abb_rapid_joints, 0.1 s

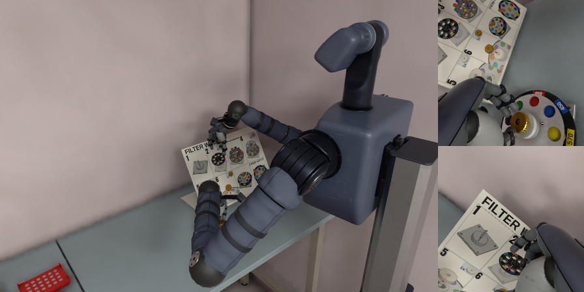R joints 51 12 -41 91 16 -96 43, 630 -80 267, -1 0 -100, 100 -8 -1, 40, tips 15 9 124, 15 84 125, 7 43 74, -10 40 66, -22 39 59. L joints 23 36 -46 108 47 -59 -10, 456 92 91, 2 0 -100, -55 84 -1, 19, tips 7 -36 119, 24 -70 125, 6 -70 125, -10 -41 64, -21 -40 58. Torso joints 860. Camera -285 845 891, 63 -65 -42, -72 -69 -3
T_ROB_R: MoveAbsJ [50.8,11.8,-40.6,90.6,15.9,-95.7,43.4], vmax, fine, tool0;
T_ROB_R: g_MoveTo 39.8;
T_ROB_R: Set_thumb [14.9,9.1,124.4];
T_ROB_R: Set_index [14.9,84.3,125.1];
T_ROB_R: Set_middle [6.5,43.4,74.1];
T_ROB_R: Set_ring [-9.7,40.0,66.1];
T_ROB_R: Set_little [-21.5,39.3,59.1];
T_ROB_L: MoveAbsJ [23.1,36.5,-46.2,108.2,47.3,-59.3,-10.2], vmax, fine, tool0;
T_ROB_L: g_MoveTo 18.5;
T_ROB_L: Set_thumb [6.6,-36.2,119.3];
T_ROB_L: Set_index [24.0,-69.6,125.0];
T_ROB_L: Set_middle [6.0,-69.8,125.5];
T_ROB_L: Set_ring [-9.9,-40.5,63.8];
T_ROB_L: Set_little [-21.2,-39.7,58.1];
Set_torso [860.2];

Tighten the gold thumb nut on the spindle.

T_ROB_R: MoveAbsJ [50.9,11.8,-40.5,90.4,15.9,-95.6,43.3], vmax, fine, tool0;
T_ROB_R: g_MoveTo 39.7;
T_ROB_R: Set_thumb [15.0,9.7,124.4];
T_ROB_R: Set_index [14.9,84.5,125.1];
T_ROB_R: Set_middle [6.6,43.5,73.7];
T_ROB_R: Set_ring [-9.8,40.0,65.9];
T_ROB_R: Set_little [-21.3,39.3,58.8];
T_ROB_L: MoveAbsJ [22.7,36.4,-46.5,107.8,47.1,-59.2,-10.1], vmax, fine, tool0;
T_ROB_L: g_MoveTo 43.7;
T_ROB_L: Set_thumb [19.2,-11.5,124.6];
T_ROB_L: Set_index [24.0,-70.5,125.1];
T_ROB_L: Set_middle [6.0,-70.9,125.7];
T_ROB_L: Set_ring [-9.9,-40.3,65.9];
T_ROB_L: Set_little [-21.0,-39.3,59.2];
